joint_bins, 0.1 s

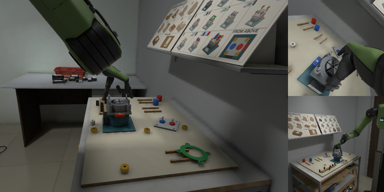R joints -17 41 114 -93 90, 337 -438 960, -2 -3 -100, 24 -97 3, 71, tips 15 -12 123, 15 105 124, 6 44 77, -10 40 69. Torso joints 881. Base. Camera -377 -450 1193, 95 -13 -30, -11 -99 7

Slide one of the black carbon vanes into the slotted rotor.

130 127 132 125 122 156 128 134 128 128 122 128 128 128 128 128 128 128 128 128 128 128
